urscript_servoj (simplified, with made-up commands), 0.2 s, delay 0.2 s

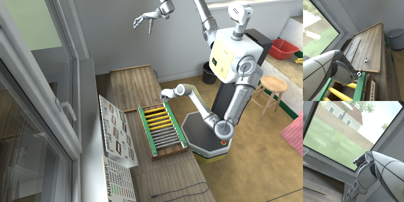R joints -12 128 29 112 -102 43 -115, 589 -354 492, 43 0 -90, 89 -15 43, 104, tips 9 -10 133, 25 112 135, 7 113 135, -11 113 131. L joints 40 44 -58 130 33 -65 34, 531 40 120, 9 -7 -99, -63 77 -12, 0, tips 18 -45 134, 18 -57 135, 7 -48 68, -11 -46 60. Torso joints 731. Base. Camera 894 896 1101, -20 -66 -73, -96 28 0
right: servoj([-0.2157, 2.2294, 0.4998, 1.9486, -1.7777, 0.7471, -2.0028])
right: rq_move(0)
right: set_thumb([0.009, -0.010, 0.133])
right: set_index([0.025, 0.112, 0.135])
right: set_middle([0.007, 0.113, 0.135])
right: set_ring([-0.011, 0.113, 0.131])
left: servoj([0.6933, 0.7645, -1.0140, 2.2617, 0.5809, -1.1273, 0.5935])
left: rq_move(255)
left: set_thumb([0.018, -0.045, 0.134])
left: set_index([0.018, -0.057, 0.135])
left: set_middle([0.007, -0.048, 0.068])
left: set_ring([-0.011, -0.046, 0.060])
set_torso([0.731])
set_base([0.000, 0.000, 0.0000])

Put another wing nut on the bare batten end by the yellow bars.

right: servoj([-0.2156, 2.2284, 0.4995, 1.9482, -1.7768, 0.7468, -2.0038])
left: servoj([0.6861, 0.7627, -1.0136, 2.2553, 0.5798, -1.1155, 0.5909])
left: set_thumb([0.021, -0.082, 0.113])
left: set_index([0.027, -0.017, 0.108])
left: set_ring([-0.011, -0.046, 0.061])
